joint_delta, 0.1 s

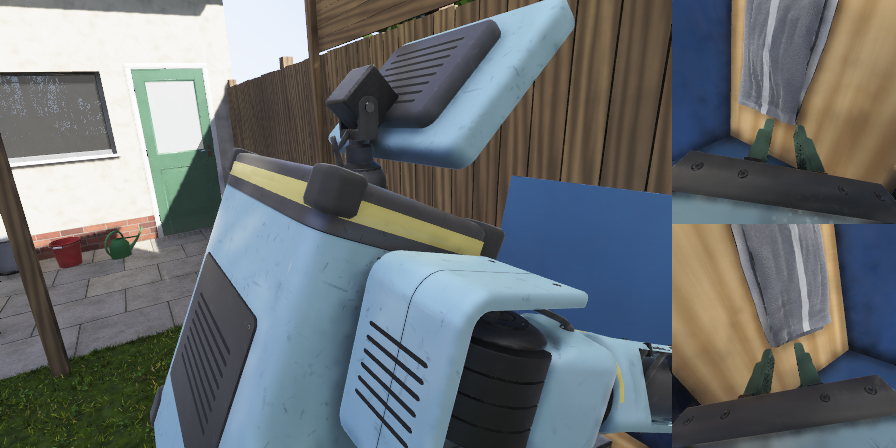R joints 99 19 -118 96 37 -65 17, 501 -83 102, 46 -4 -89, 88 -9 46, 29. L joints 93 36 -109 99 33 -55 -6, 522 168 103, 46 -5 -89, -88 7 -46, 29. Torso joints 421. Base. Camera -170 -446 776, 44 85 -28, 88 -48 -6

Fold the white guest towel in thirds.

R536513518517586500444500 L549504496519602478460500 B500500500
